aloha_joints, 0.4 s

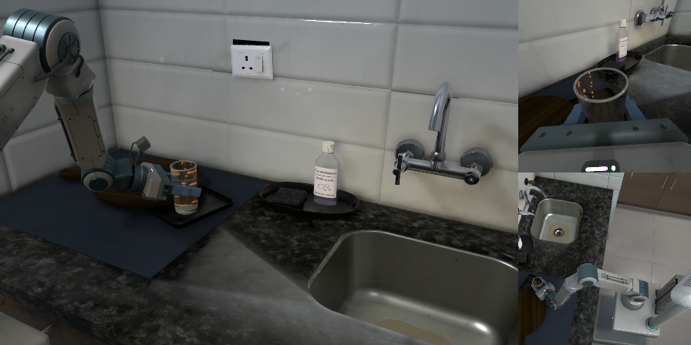R joints -5 51 12 108 -121 65 -25, 691 -3 75, 74 -58 -34, -62 -79 0, 59. Torso joints 554. Camera -164 -659 575, 80 44 -40, 48 -88 -1
[-0.092, 0.883, 0.217, 1.884, -2.106, 1.139, -0.441, 0.53, 0.554]

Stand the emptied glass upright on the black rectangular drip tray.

[-0.079, 0.895, 0.234, 1.882, -2.116, 1.152, -0.441, 0.44, 0.553]
